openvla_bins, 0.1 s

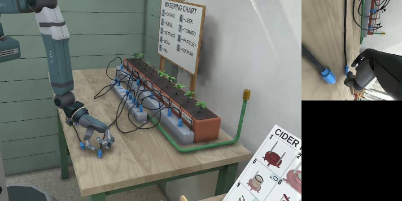R -182 182 1049, 17 91 -39, 97 -7 24, 10, tips 17 30 106, 17 65 108, 6 44 74. Base. Camera 1427, 6 -92 -39

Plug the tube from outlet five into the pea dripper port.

128 132 129 127 128 127 24 128 128 128 128 128 128 128 128 128 128 128 128
